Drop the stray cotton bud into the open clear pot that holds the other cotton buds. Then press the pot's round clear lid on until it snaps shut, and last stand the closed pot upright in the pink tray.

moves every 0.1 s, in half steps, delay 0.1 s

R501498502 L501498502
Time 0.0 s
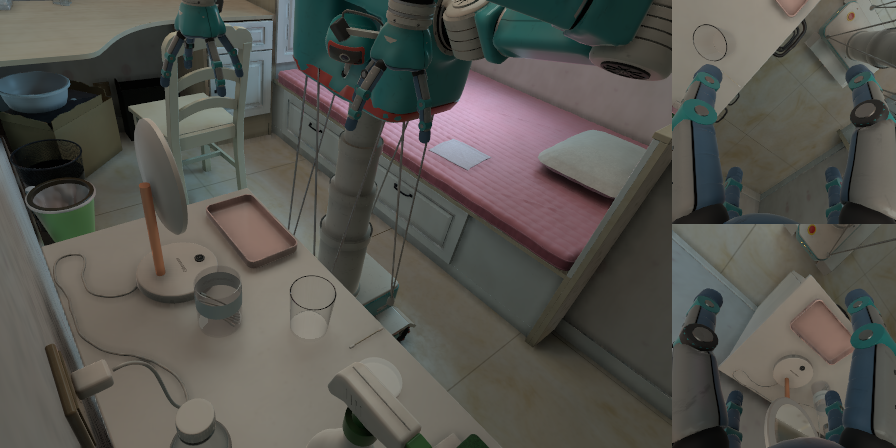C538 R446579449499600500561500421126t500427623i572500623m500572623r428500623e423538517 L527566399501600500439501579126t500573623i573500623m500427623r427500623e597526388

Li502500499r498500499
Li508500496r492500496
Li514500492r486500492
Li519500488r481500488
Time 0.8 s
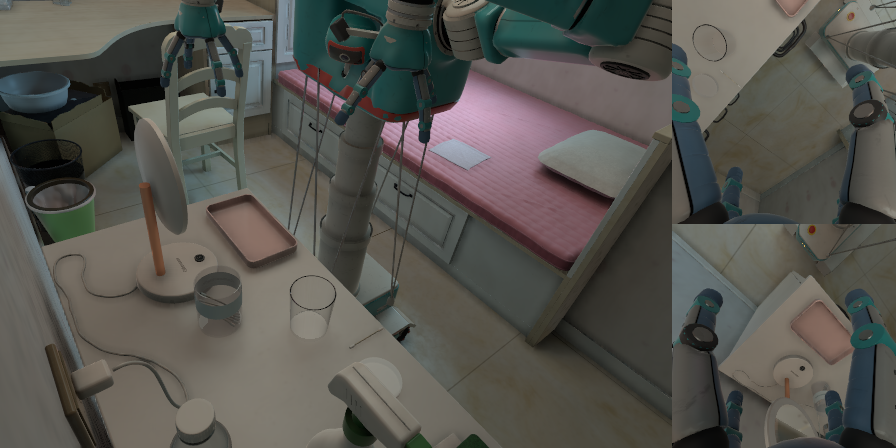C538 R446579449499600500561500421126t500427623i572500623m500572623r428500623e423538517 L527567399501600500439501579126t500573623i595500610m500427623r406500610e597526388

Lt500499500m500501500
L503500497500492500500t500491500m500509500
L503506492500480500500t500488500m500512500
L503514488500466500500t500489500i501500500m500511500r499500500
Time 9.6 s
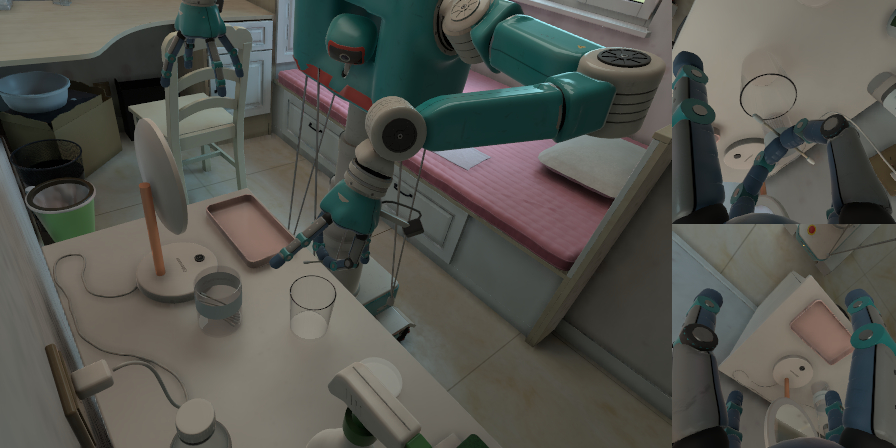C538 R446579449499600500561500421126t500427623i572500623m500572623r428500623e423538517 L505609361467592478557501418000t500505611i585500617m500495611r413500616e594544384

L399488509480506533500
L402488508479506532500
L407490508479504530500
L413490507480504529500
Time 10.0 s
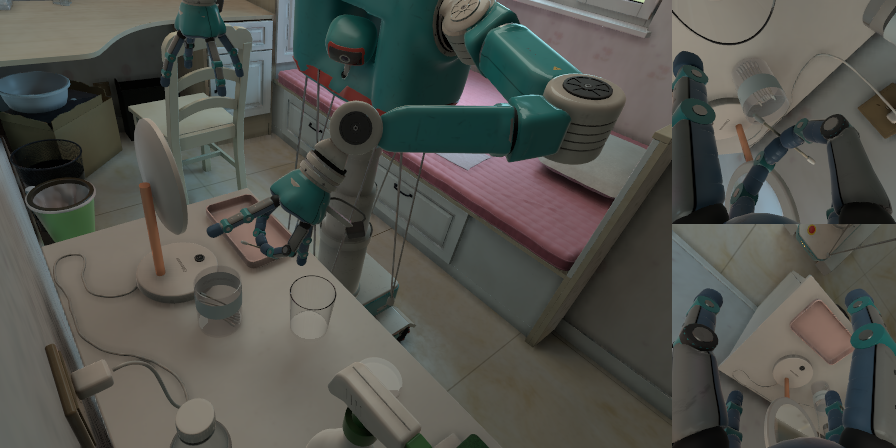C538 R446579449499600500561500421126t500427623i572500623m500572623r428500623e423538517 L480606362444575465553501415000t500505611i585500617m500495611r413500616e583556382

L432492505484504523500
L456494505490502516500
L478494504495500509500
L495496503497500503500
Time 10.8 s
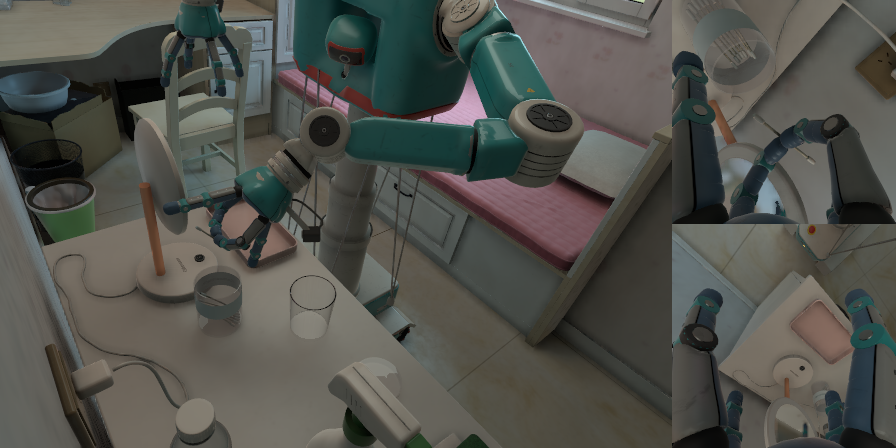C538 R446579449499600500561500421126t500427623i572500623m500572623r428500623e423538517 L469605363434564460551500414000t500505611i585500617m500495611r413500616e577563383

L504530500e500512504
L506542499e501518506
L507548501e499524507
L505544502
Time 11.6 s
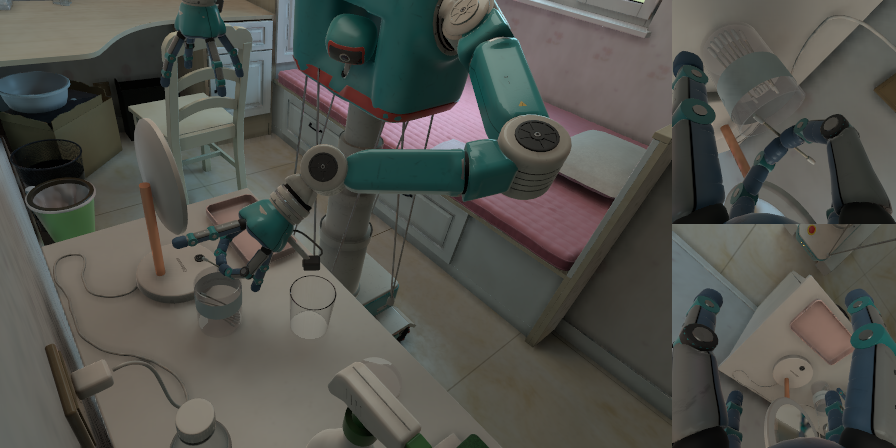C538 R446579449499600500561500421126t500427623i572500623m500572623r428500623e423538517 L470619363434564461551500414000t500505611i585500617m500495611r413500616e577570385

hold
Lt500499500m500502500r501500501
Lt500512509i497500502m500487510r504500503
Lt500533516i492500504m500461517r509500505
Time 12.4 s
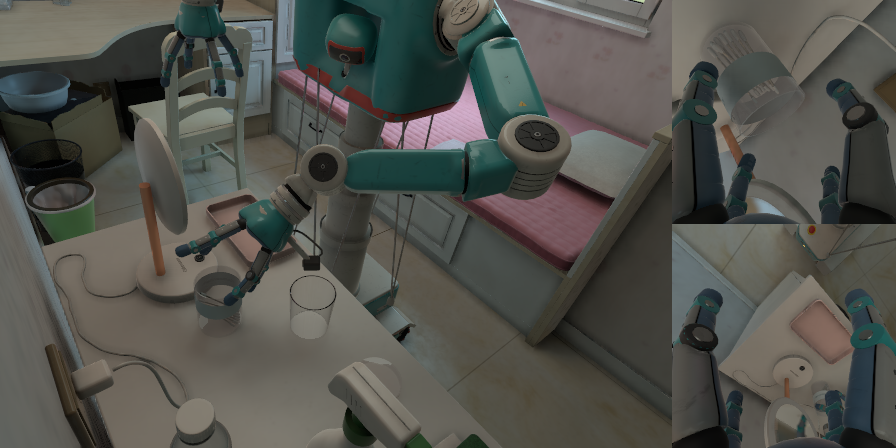C538 R446579449499600500561500421126t500427623i572500623m500572623r428500623e423538517 L470619363434564461551500414113t500565626i573500623m500439627r430500625e577570385

Lr497500497
Lr496500497
L503486503501502497500t500492499i492500500m500507499r506500497
L506466504503504492500t500488500i488500500m500512500r510500499
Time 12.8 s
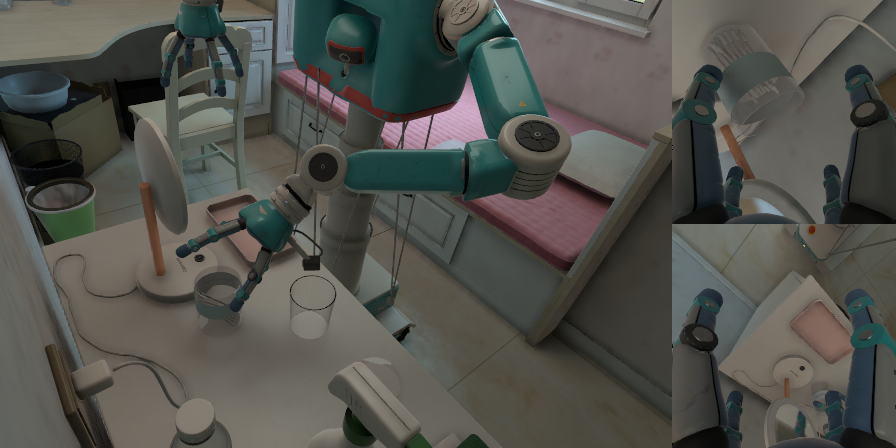C538 R446579449499600500561500421126t500427623i572500623m500572623r428500623e423538517 L471618363434565461551500414126t500570624i571500623m500430623r430500624e577569385

L518448501508506483500t500488500i489500500m500511500r510500499
L536440492512510473500t500498501i497500501m500503501r502500501
L560452481513512470500t500491501i485500502m500515502r515500502
L578480468513512470500t500501499i497500499m500502499r503500499
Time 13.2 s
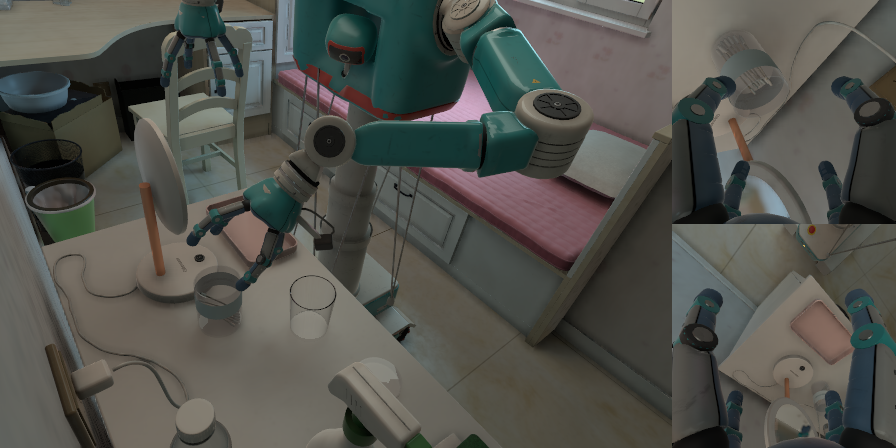C538 R446579449499600500561500421126t500427623i572500623m500572623r428500623e423538517 L476609362442575468546498411108t500561624i561500624m500439624r439500624e578559382

L590502461513510470500t500500499r500500499
L593508457513510472500t500501499i500500499m500501499r500500499
L593512457513512472500t500487501i483500500m500518500r517500500
L591512458513512470500t500499500i502500500m500498500r499500500
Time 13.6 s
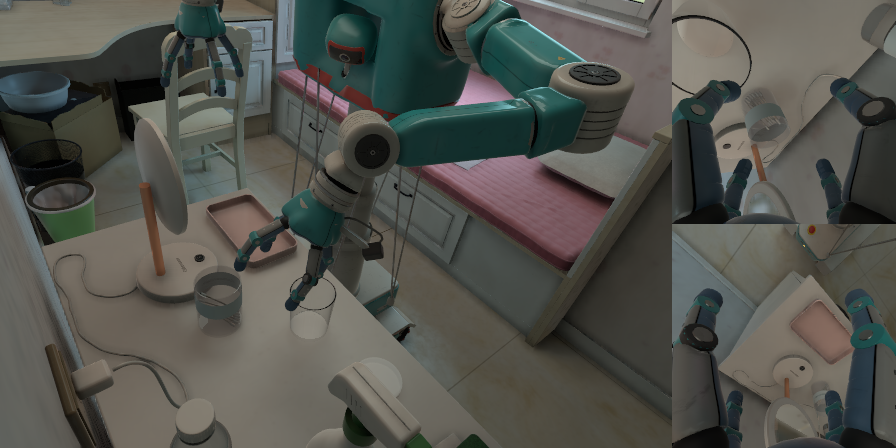C538 R446579449499600500561500421126t500427623i572500623m500572623r428500623e423538517 L495610354458589480539498408100t500558623i555500623m500445623r444500624e586549382

L591510458513510470500r494500499
L591510458513510470500t500506499
L591512458513512472500
L590514456512512473500
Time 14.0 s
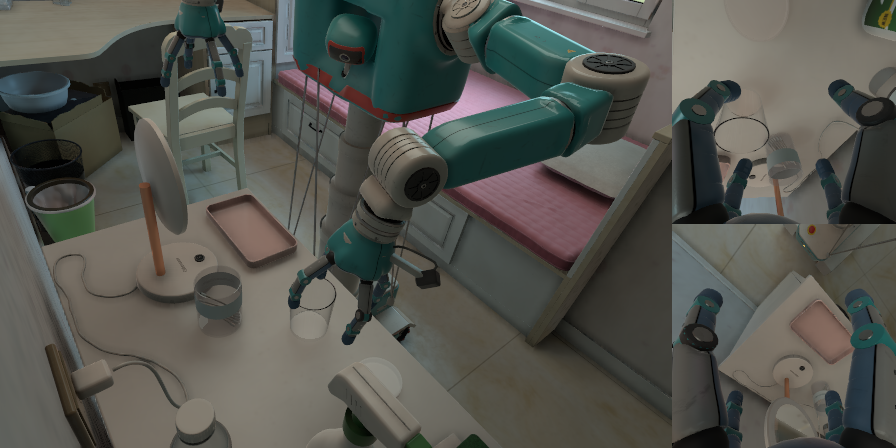C538 R446579449499600500561500421126t500427623i572500623m500572623r428500623e423538517 L518613344480598494530500404102t500558623i557500623m500443623r443500623e590545383

L577526462510510473500
L560546472507508477500e483516497
L536554483506506484500e475522494
L516546492503502492500
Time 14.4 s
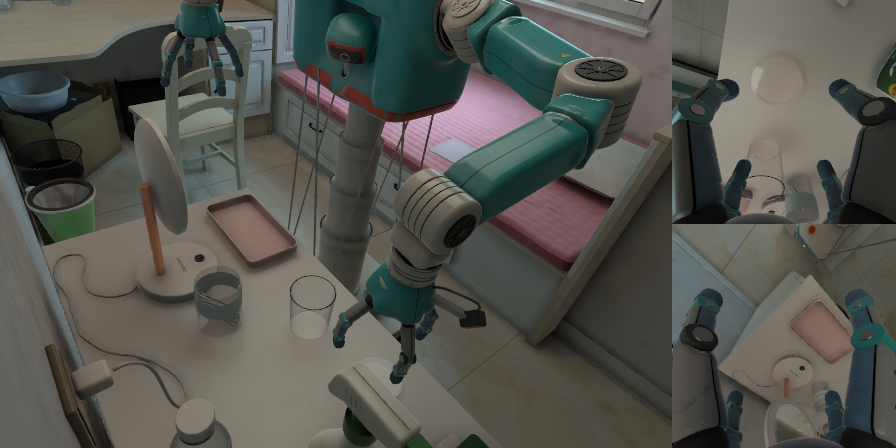C538 R446579449499600500561500421126t500427623i572500623m500572623r428500623e423538517 L531621338495600501524502403102t500558623i558500623m500442623r442500623e588547383

L504530500500500496500
L503512501499500498500
hold
hold
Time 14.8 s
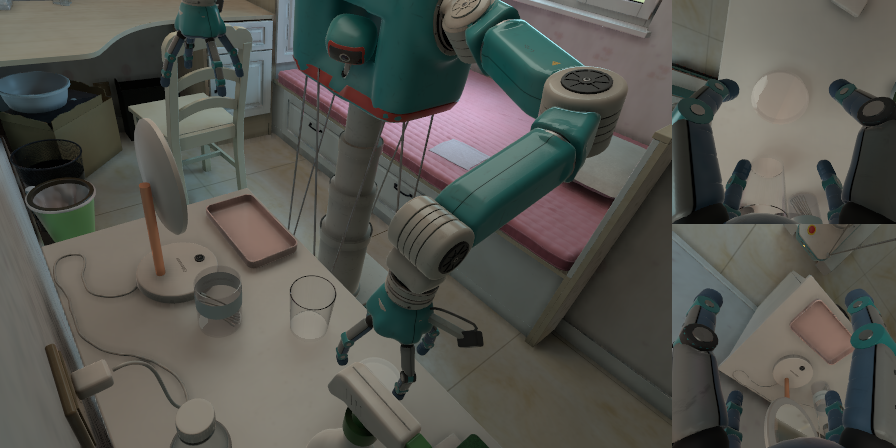C538 R446579449499600500561500421126t500427623i572500623m500572623r428500623e423538517 L532627338497600502523503403102t500558623i558500623m500442623r442500623e585551382

hold
L501514502t500498500i499500500m500501500r502500500
L502534504t500490501i488500501m500512501r512500501
L503548505t500496500i497500500m500503500r503500500
L503552505t500494500i491500500m500509500r509500500
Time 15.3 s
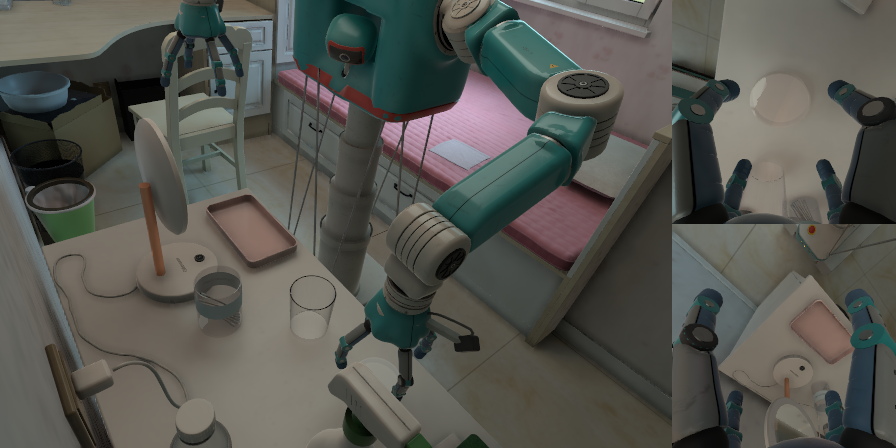C538 R446579449499600500561500421126t500427623i572500623m500572623r428500623e423538517 L532632338497600502524503403092t500553624i553500624m500447624r447500624e584554382

L501546506498500501500t500486499i479500498m500521498r522500498
L502536504t500501500i497500500m500503500r503500500
L502530504t500506500i508500500m500492500r492500500
L501526502i514500500
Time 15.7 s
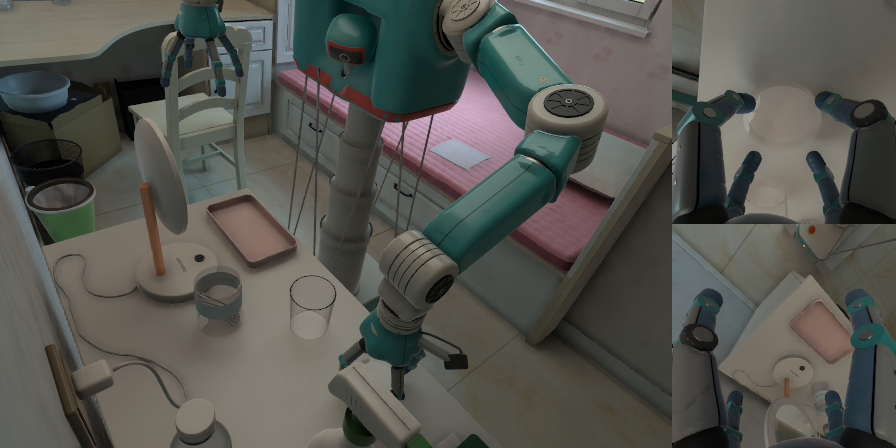C538 R446579449499600500561500421126t500427623i572500623m500572623r428500623e423538517 L532641339497600501524502403076t500547624i541500623m500458624r458500623e583558383

L503528503i515500500
hold
Li504500501
Li504500501
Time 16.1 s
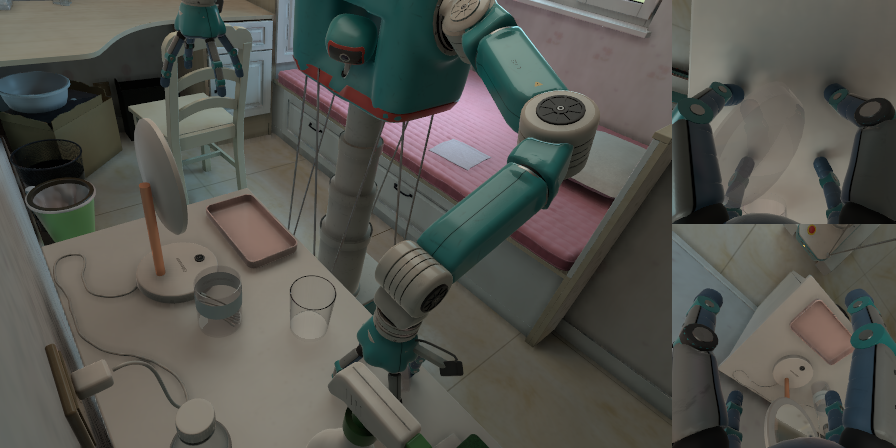C538 R446579449499600500561500421126t500427623i572500623m500572623r428500623e423538517 L531644339498600501524502403093t500553624i553500622m500447624r447500623e582560383

L504500500
L502494499
L500484500i505500501
L496476500
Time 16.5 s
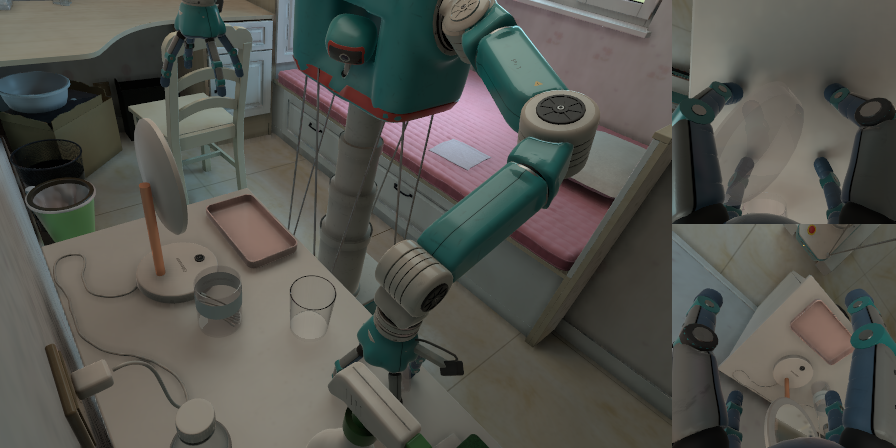C538 R446579449499600500561500421126t500427623i572500623m500572623r428500623e423538517 L532643339498600502524502403093t500553624i555500623m500447624r447500623e582560383

L493470499i499500500
L491470500i497500500
L488472499
L488474499
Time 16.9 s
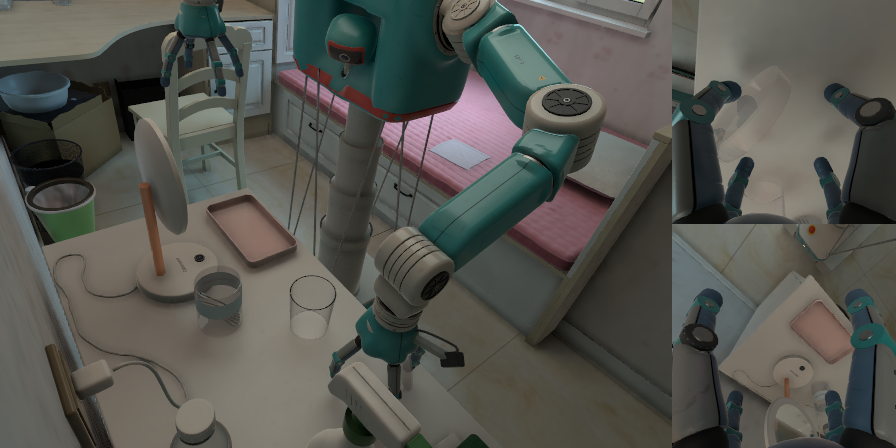C538 R446579449499600500561500421126t500427623i572500623m500572623r428500623e423538517 L529637339497600501523502403093t500553624i555500624m500447624r447500623e582557382

L487472500
L488470499
L491468500
L496462500
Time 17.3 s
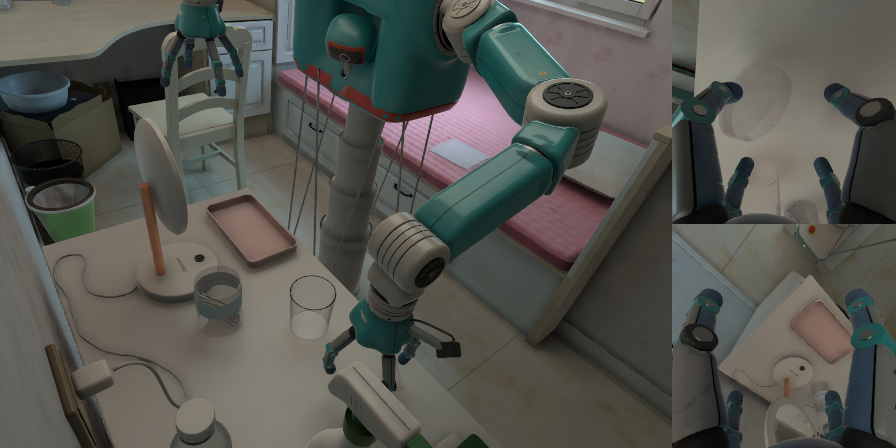C538 R446579449499600500561500421126t500427623i572500623m500572623r428500623e423538517 L527633338497600501524502403093t500553624i554500624m500447624r447500623e581555382

L500462500
L503474501
hold
hold
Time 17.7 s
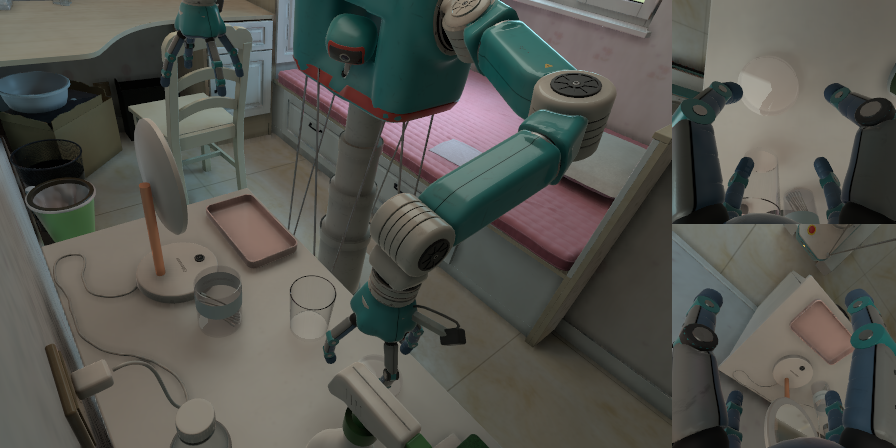C538 R446579449499600500561500421126t500427623i572500623m500572623r428500623e423538517 L527627338497600501524502403093t500553624i554500624m500447624r447500623e582552382

hold
hold
L514514507t500506500i505500500m500494500r494500500
L527530510502498499500
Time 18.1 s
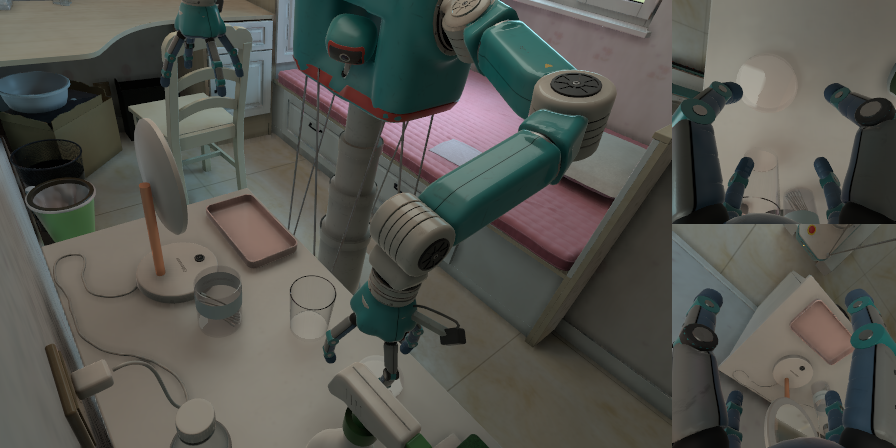C538 R446579449499600500561500421126t500427623i572500623m500572623r428500623e423538517 L527628338497600501523502403096t500555624i555500624m500445624r446500624e583552382

L532544512
L527548510
L516546506
L507540501
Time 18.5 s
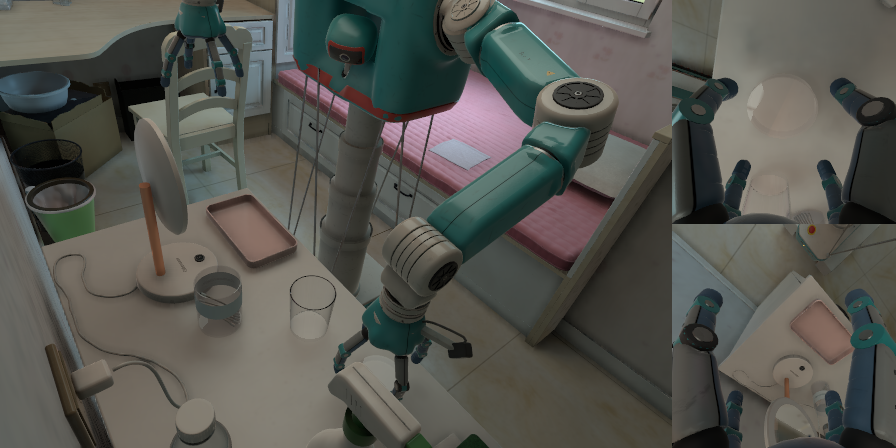C538 R446579449499600500561500421126t500427623i572500623m500572623r428500623e423538517 L532637340497600502524503403105t500559624i559500624m500441624r441500623e585555383

L503536501
L501528502
L501514502
L501504502
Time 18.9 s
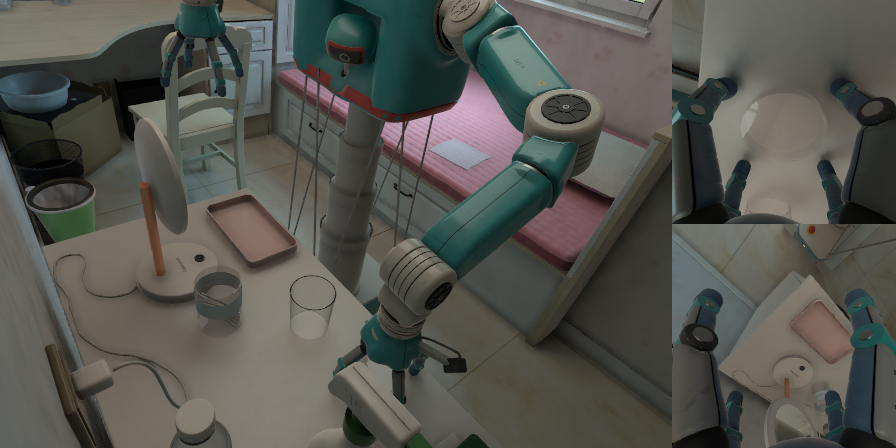C538 R446579449499600500561500421126t500427623i572500623m500572623r428500623e423538517 L533644340497600502524503403105t500559624i560500623m500441624r441500623e584559383

hold
Li499500500
Lt500495500i496500500m500503500r503500500
L503500501t500494500i495500500r504500500
L501496502t500495500i494500501m500503500
Li494500501m500504500r504500500
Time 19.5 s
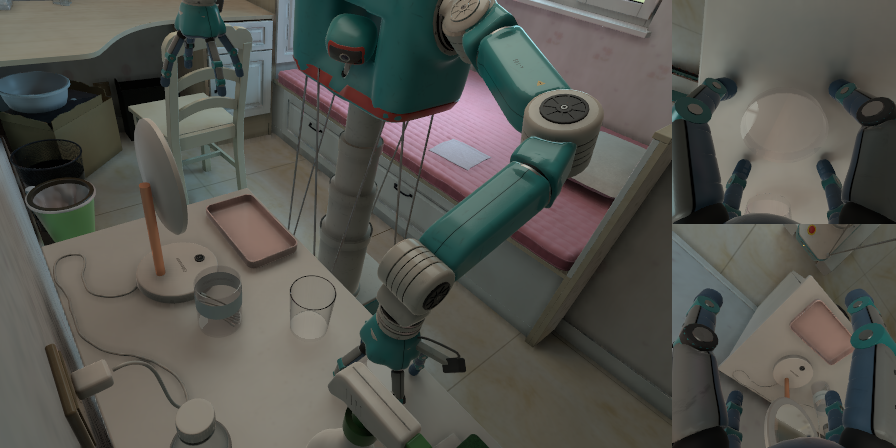C538 R446579449499600500561500421126t500427623i572500623m500572623r428500623e423538517 L533644340498600502524502403099t500556623i558500623m500443624r444500623e583559383

Li494500501r504500500
Lt500499500i495500500m500504500r504500500
Lt500498500m500504500r504500500
Lt500497500i496500500r504500500
Li495500500m500504500r504500500
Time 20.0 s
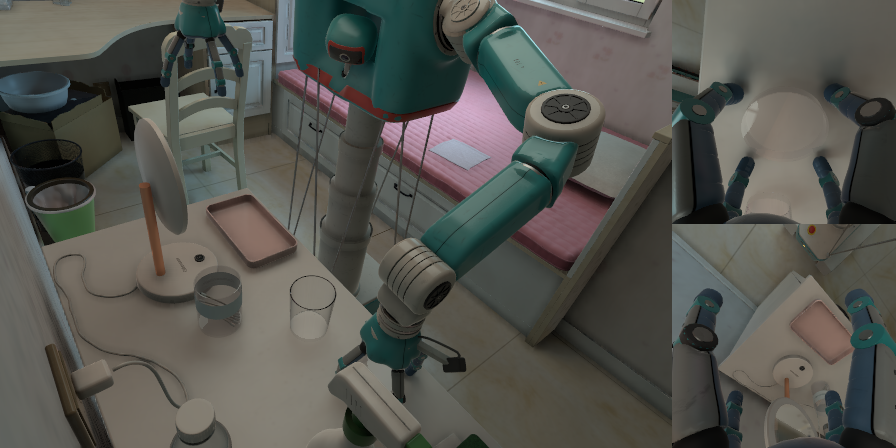C538 R446579449499600500561500421126t500427623i572500623m500572623r428500623e423538517 L533644340498600502524503403090t500552624i553500623m500449624r450500623e583559383

Lt500497500i495500500m500504500r504500500
Lt500497500i495500500m500504500r505500500
Lt500497500i495500500m500504500r505500500
Lt500497500i495500500m500504500r505500500
Li495500500m500504500r505500500
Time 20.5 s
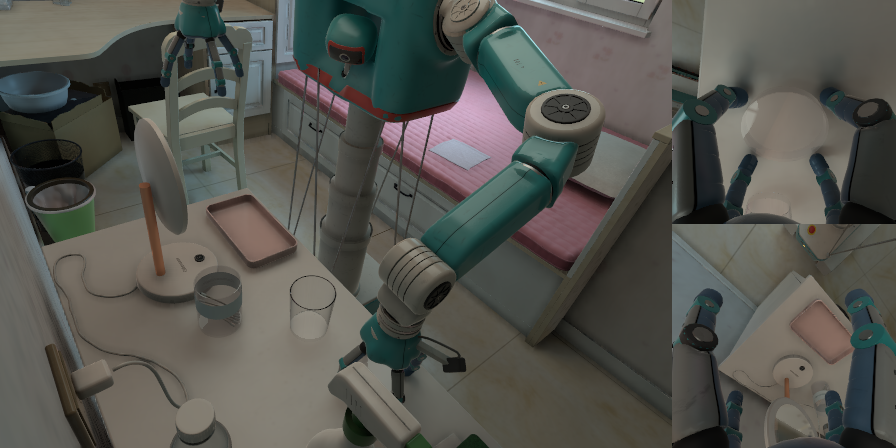C538 R446579449499600500561500421126t500427623i572500623m500572623r428500623e423538517 L533644340497600502524503403082t500548623i548500623m500453624r455500623e584559383

Lt500497500i495500500m500505500r505500500
Lt500496500i495500500m500505500r505500500
Lt500496500i499500500m500505500r500500499
Lt500501500m500505500
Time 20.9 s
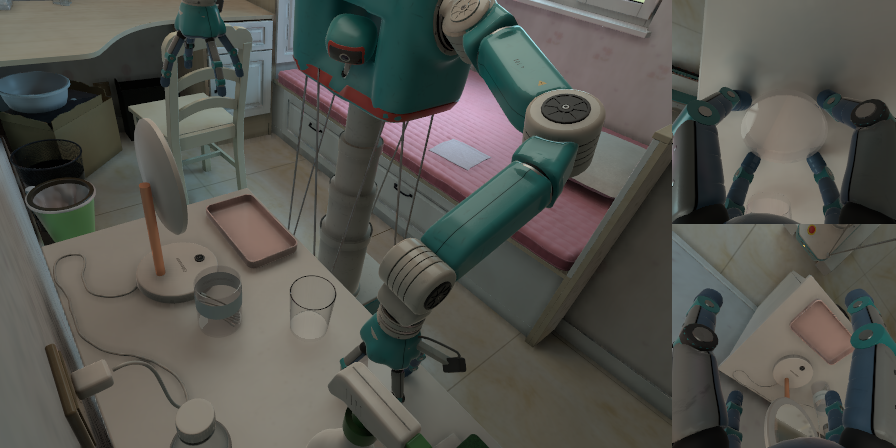C538 R446579449499600500561500421126t500427623i572500623m500572623r428500623e423538517 L533644340497600502524503403073t500545624i545500623m500459624r458500623e584559383

Lt500495500i492500500m500507499r508500499
Lt500484497i477500496m500521495r523500495
Lt500474493i464500489m500533488r535500488
L502494499t500472492i461500486m500536485r537500485
L503480501m500536485
L501462502
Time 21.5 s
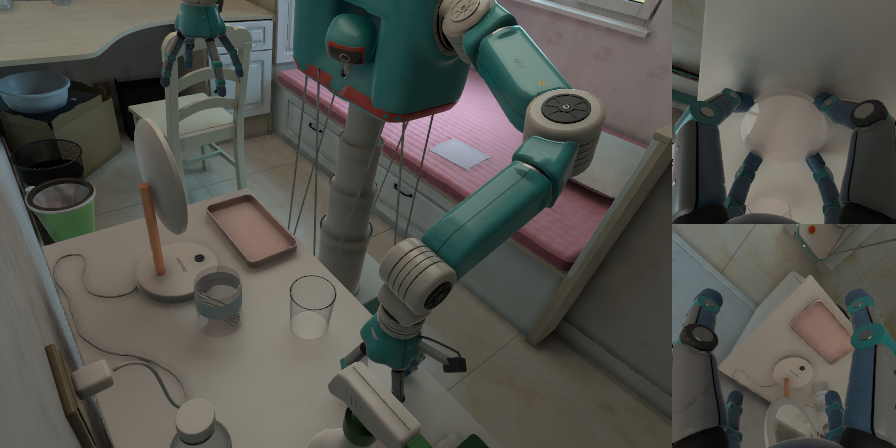C538 R446579449499600500561500421126t500427623i572500623m500572623r428500623e423538517 L533642340497600502524503403069t500544623i543500623m500461623r461500623e584558383

L501446502497500503500
L503430501495500504500
L503414501495500504500
L495404504494500505500
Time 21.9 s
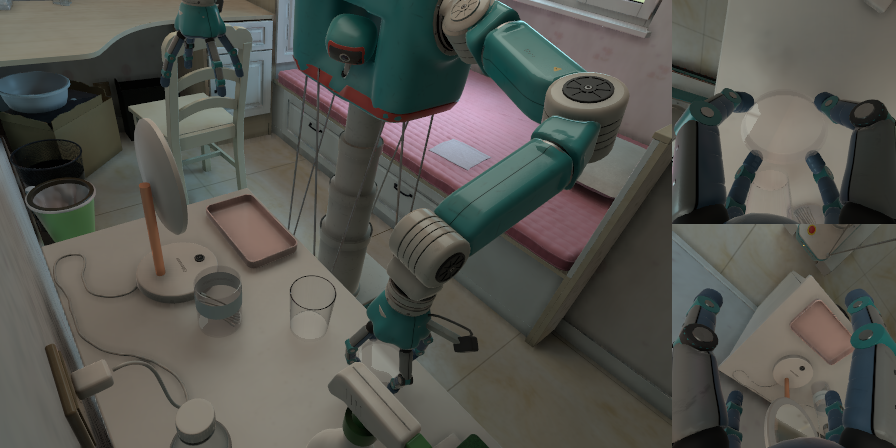C538 R446579449499600500561500421126t500427623i572500623m500572623r428500623e423538517 L533631340495600500524501403069t500544623i543500623m500461623r461500623e588553383

L474420514494500505500
L451446523495500504500
R500498500 L431474527497500503500
L421490530
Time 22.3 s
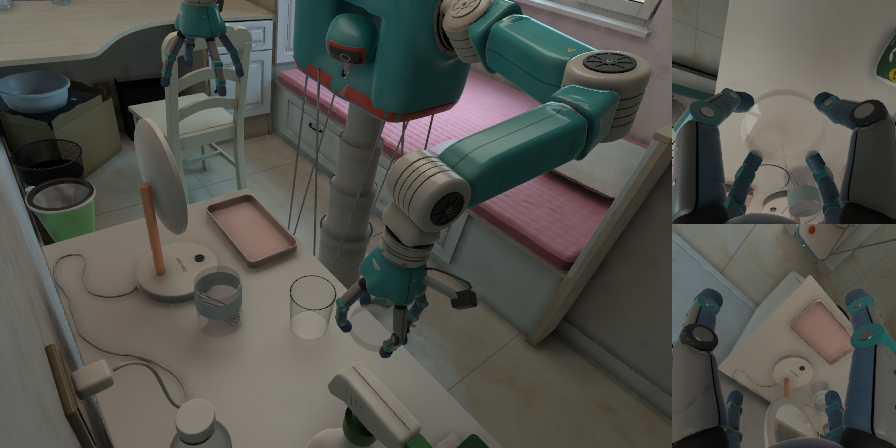C538 R446579449499600500561500421126t500427623i572500623m500572623r428500623e423538517 L523616344491600495525497403069t500544623i543500623m500461623r461500623e588545383

L420496532499500503500
L420496532
L420496532498500501500
L420498532496500502500
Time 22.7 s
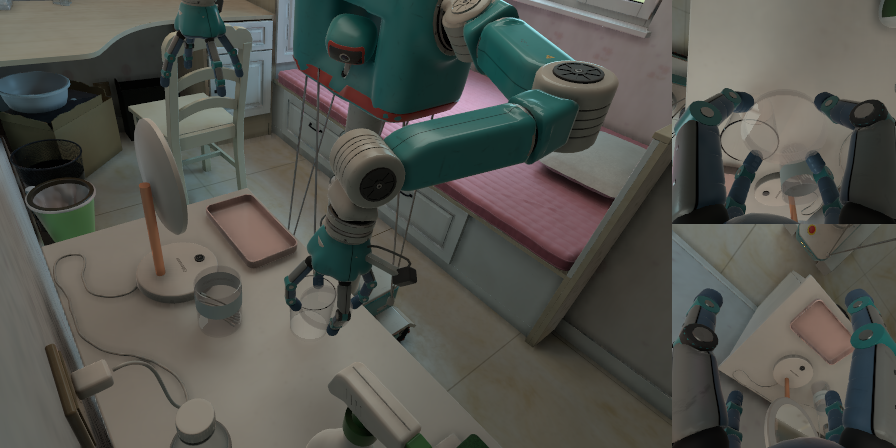C538 R446579449499600500561500421126t500427623i572500623m500572623r428500623e423538517 L505616350490599494525497403069t500544623i543500623m500461623r461500623e577550381

L420498532497500503500
L422496532
L420496532499500503500
L420496532496500502500
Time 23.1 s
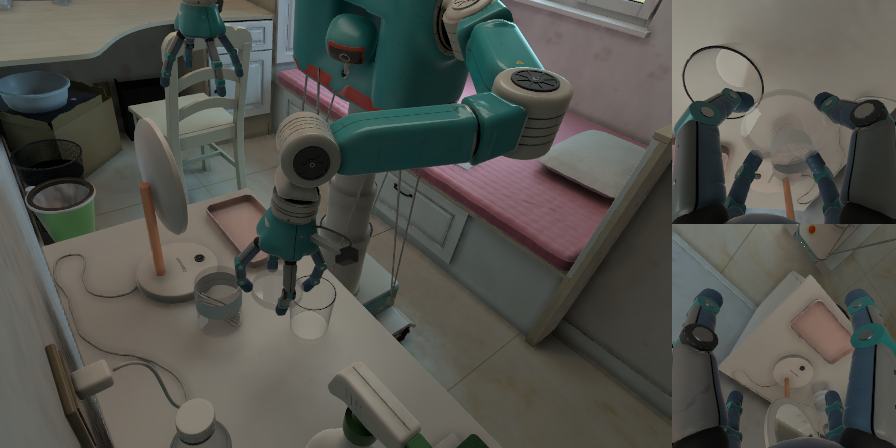C538 R446579449499600500561500421126t500427623i572500623m500572623r428500623e423538517 L488616357489599493525496403069t500544623i543500623m500461623r461500623e563553381

L422496532496500502500
L427496532
L441498525499500503500
L457496518
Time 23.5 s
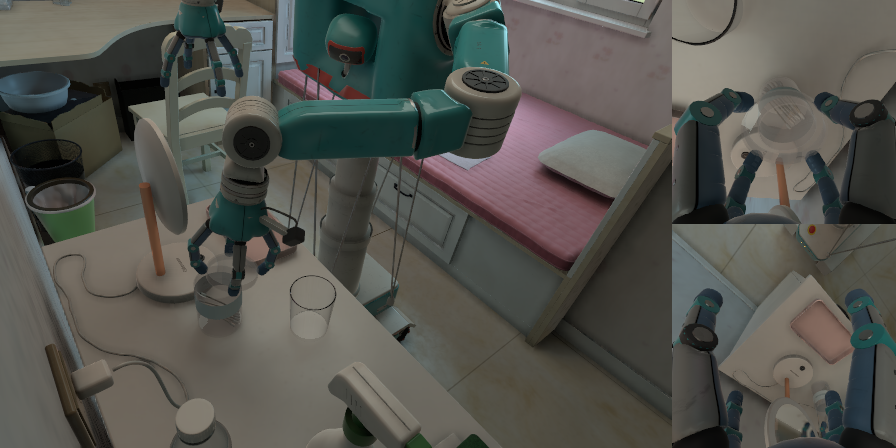C538 R446579449499600500561500421126t500427623i572500623m500572623r428500623e423538517 L472616363488599491525494403069t500544623i543500623m500461623r461500623e550555383

L480496509498500501500
hold
hold
L504508500i462501486r536501486
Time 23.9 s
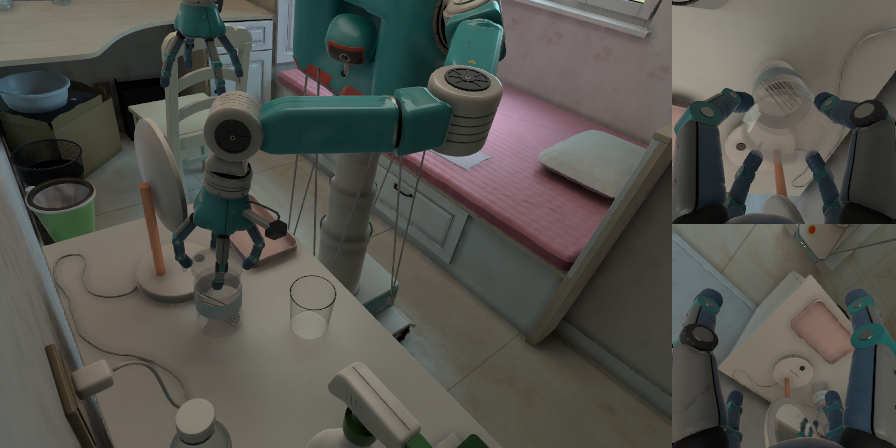C538 R446579449499600500561500421126t500427623i572500623m500572623r428500623e423538517 L469616364488599490525494403069t500544623i543500623m500461623r461500623e547555384

L507518501
L507520501498502501500i463501487r536501486
L505516497i463501487r536501486
L502510495i463501487r536501486
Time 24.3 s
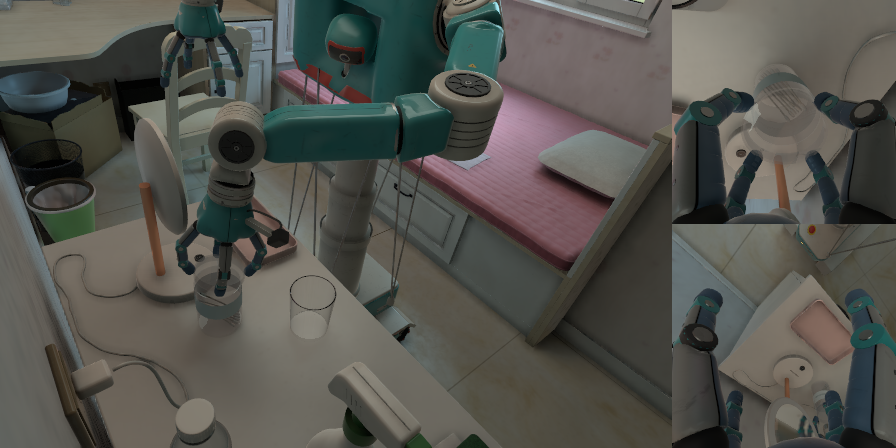C538 R446579449499600500561500421126t500427623i572500623m500572623r428500623e423538517 L470620364487599490524493403069t500544623i543500623m500461623r461500623e548557384

L497504493i463501486r536501486
L492500493504500498500i463501486r536501486
L492500493508500494500i463501487r536501486
L493500494511500490500i463501487r537501486
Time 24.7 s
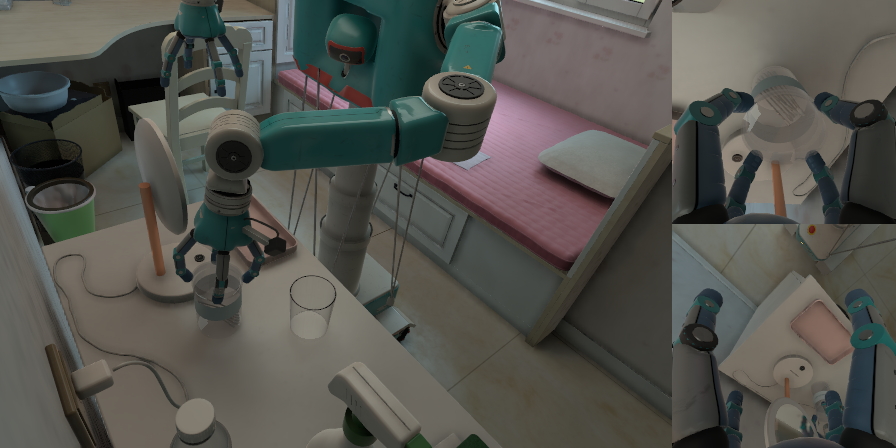C538 R446579449499600500561500421126t500427623i572500623m500572623r428500623e423538517 L469621362488599492524495403069t500544623i543500623m500461623r461500623e546558385

L496502495514500487500i463501487r536501486
L498504496513500490500i463501487r536501486
L499506498508500494500i463501487r536501486
L500502500503500497500i463501487r536501486
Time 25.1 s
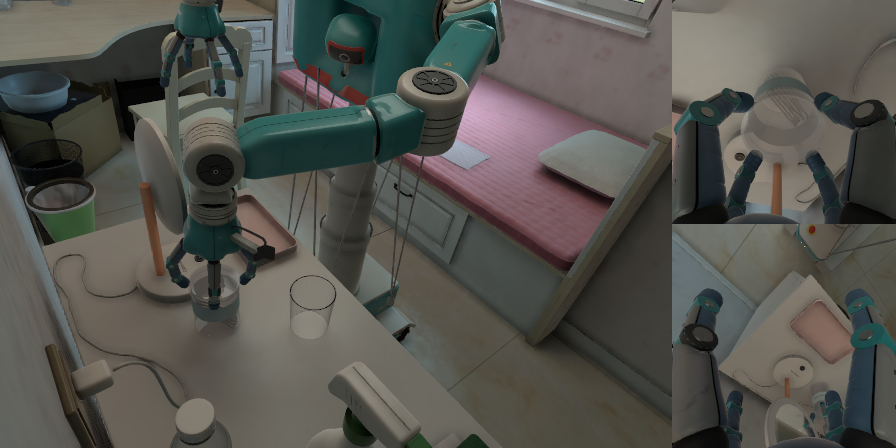C538 R446579449499600500561500421126t500427623i572500623m500572623r428500623e423538517 L469623361496600502524502403069t500544623i543500623m500461623r461500623e537559388

Li463501487r536501486
Li463502487r536501486
Li463502487r536502486
Li463502487r536502486
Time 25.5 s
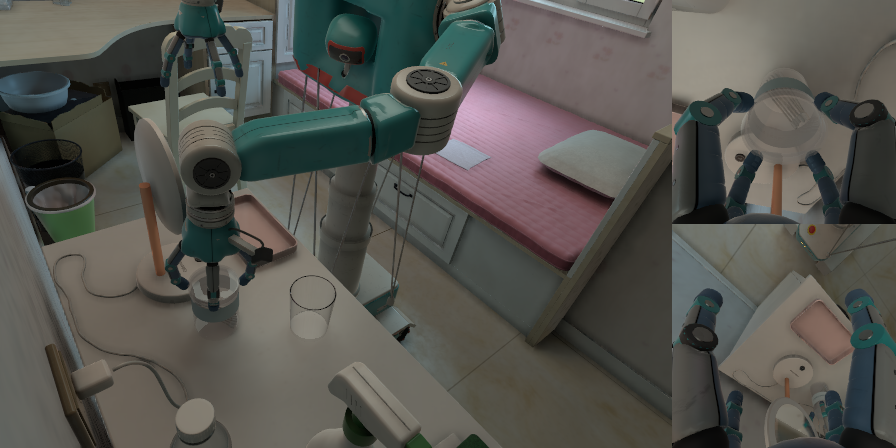C538 R446579449499600500561500421126t500427623i572500623m500572623r428500623e423538517 L468623361497600502524502403069t500544623i543500623m500461623r461500623e536559389

Li463502487r536502486
L503502501i463502486r536502486
L502508499i463502486r536502486
L500512500i463502486r536502486
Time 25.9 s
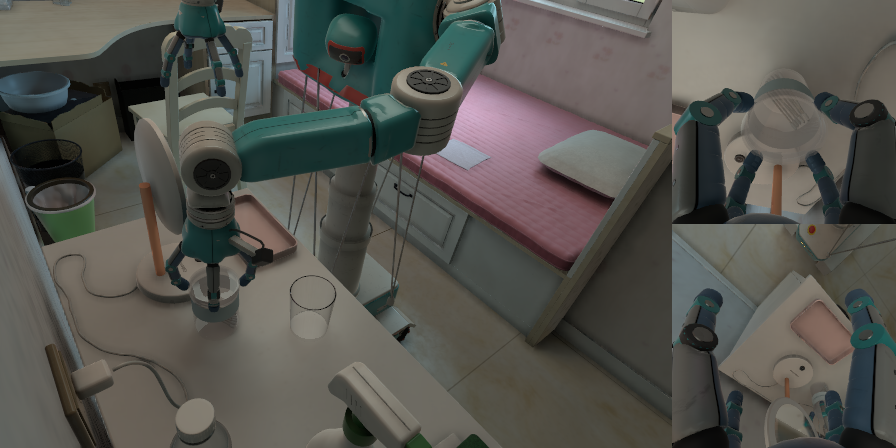C538 R446579449499600500561500421126t500427623i572500623m500572623r428500623e423538517 L468624361497600502524502403069t500543623i543500623m500461623r461500623e536559389

L501518502i463502487r537502486
L503518501i463502487r536502486
Li463502487m499535486r536502486
Li463502487r536502486
Li463502487r536502486
Li463502487r536502486
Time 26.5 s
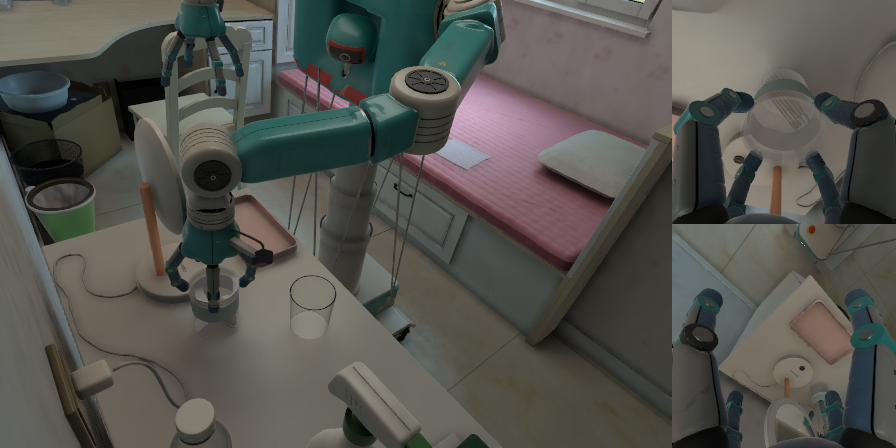C538 R446579449499600500561500421126t500427623i572500623m500572623r428500623e423538517 L468624361497600501524502403069t500543623i543500622m500461623r461500623e536559389

L503504501i463502487r536502486
L503488501i463502487m499535486r536502486
L503474501i463502487m499535486r537502486
L501462502i463502487m499535486r537502486
L501470502i463502487m499535486r537502486
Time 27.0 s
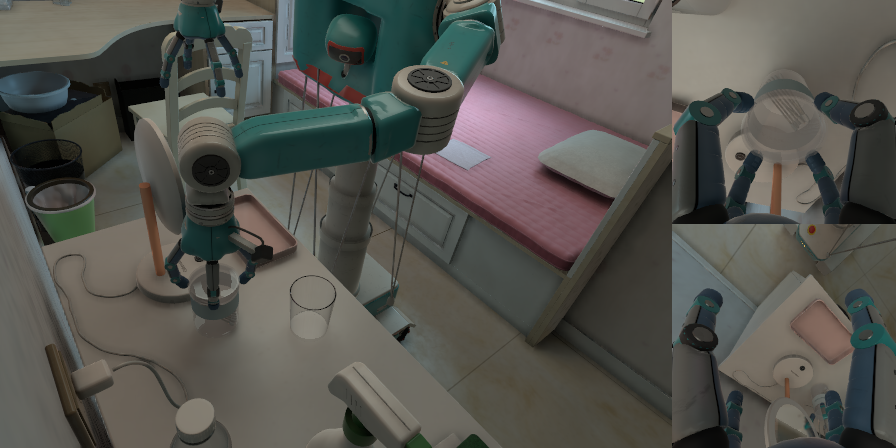C538 R446579449499600500561500421126t500427623i572500623m500572623r428500623e423538517 L468620361497600502524502403069t500543623i543500623m500461623r461500623e537557388

L501486502i463502487m499535486r536502486
Li463502487m499535486r536502486
Li463502487m499535486r537502486
Li463502487m499535486r537502486
Li463502487m499535486r536502486
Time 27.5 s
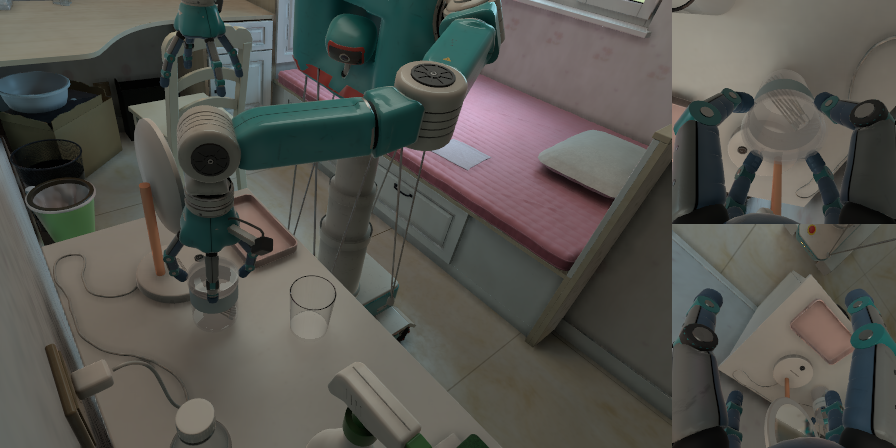C538 R446579449499600500561500421126t500427623i572500623m500572623r428500623e423538517 L468619361497600502524502403069t500543623i543500623m500461623r461500623e537556388

L513492509i463502487m499535486r536502486
L531486523i463502487m499535486r536502486
L548480537i463502487m499535486r537502486
L558476550i463502487m499535486r536502486
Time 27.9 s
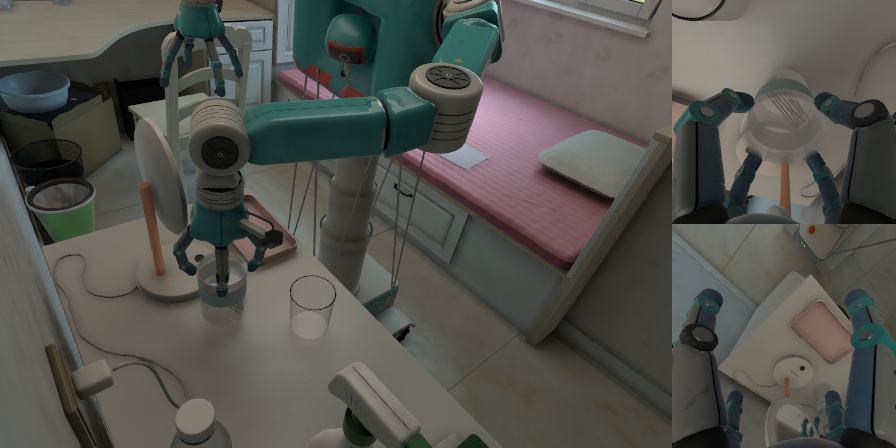C538 R446579449499600500561500421126t500427623i572500623m500572623r428500623e423538517 L474617365497600501524502403069t500543623i543500623m500461623r461500623e545555384

L553476566i463502487m499535486r536502486
L539480579502500499500i463502486m499535486r536502486e545486488
L518488591i463502486m499535486r536502486e520492495
L501492601i463502486m499535486r536502486e500498500
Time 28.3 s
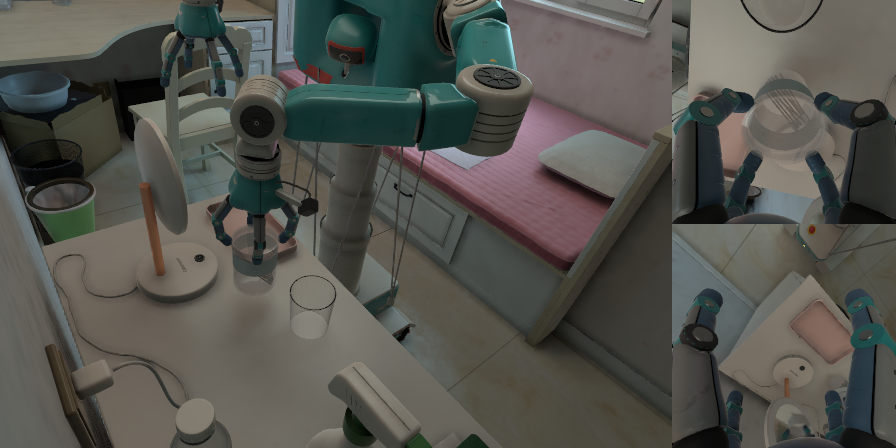C538 R446579449499600500561500421126t500427623i572500623m500572623r428500623e423538517 L482613379497600501524502403069t500543623i543500622m500461623r460500623e555553382

L489496604i463502487m499535486r536502486
L484496604i463503486m499535486r536503486
L488500594502500499500i463503486m499535486r536503486
L489502582i463503486m499535486r536503486
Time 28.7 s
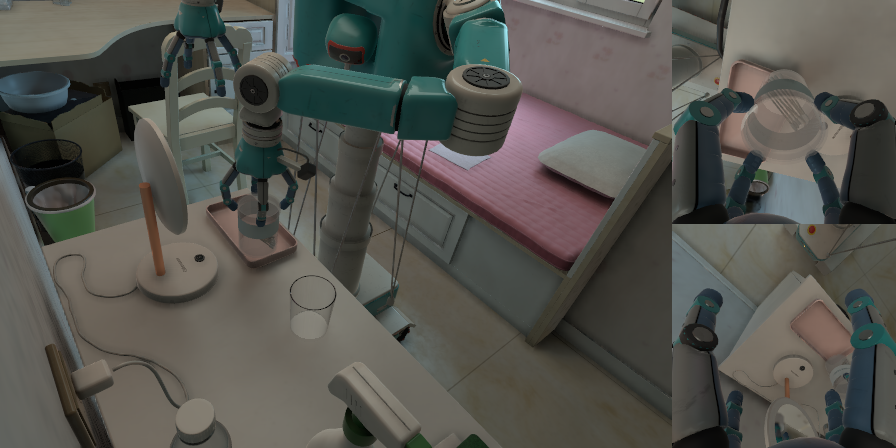C538 R446579449499600500561500421126t500427623i572500623m500572623r428500623e423538517 L479613403497600502524502403069t500543623i543500622m500461623r460500623e551554383

L492504563i463503486m499535486r536503486
L493506547i463503486m499535486r536503486
L496504529i463503486m499535486r536503486
L499500512i463503486m499535486r536503486
